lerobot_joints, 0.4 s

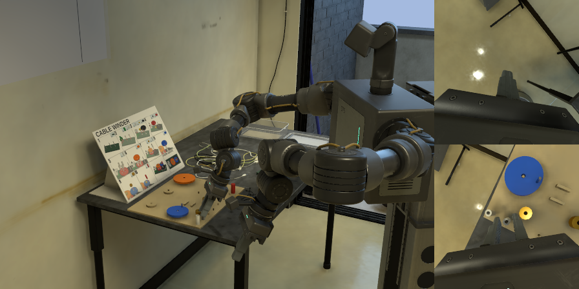R joints 71 45 -93 110 -63 -39 -38, 539 -274 40, 43 3 -90, 6 -100 0, 26. L joints 104 47 -105 129 -76 -20 -9, 507 291 202, 42 0 -91, 0 -100 0, 0. Torso joints 710. Base. Camera 699 1454 925, -11 -93 -34, -99 12 0
{"right_j1.pos": 71.3, "right_j2.pos": 44.8, "right_j3.pos": -92.7, "right_j4.pos": 109.6, "right_j5.pos": -63.1, "right_j6.pos": -39.0, "right_j7.pos": -37.7, "right_grip.pos": 23, "left_j1.pos": 104.0, "left_j2.pos": 46.7, "left_j3.pos": -105.2, "left_j4.pos": 128.8, "left_j5.pos": -76.5, "left_j6.pos": -20.2, "left_j7.pos": -9.2, "left_grip.pos": 0, "t1.pos": 710.4, "forward.pos": 0.0, "left.pos": 0.0, "turn_left.pos": 0.0}

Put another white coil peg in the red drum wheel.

{"right_j1.pos": 71.3, "right_j2.pos": 44.8, "right_j3.pos": -92.7, "right_j4.pos": 109.6, "right_j5.pos": -63.3, "right_j6.pos": -39.0, "right_j7.pos": -37.6, "right_grip.pos": 0, "left_j1.pos": 104.0, "left_j2.pos": 46.7, "left_j3.pos": -105.2, "left_j4.pos": 128.9, "left_j5.pos": -76.5, "left_j6.pos": -20.2, "left_j7.pos": -9.2, "left_grip.pos": 0, "t1.pos": 710.4, "forward.pos": 0.0, "left.pos": 0.0, "turn_left.pos": 0.0}
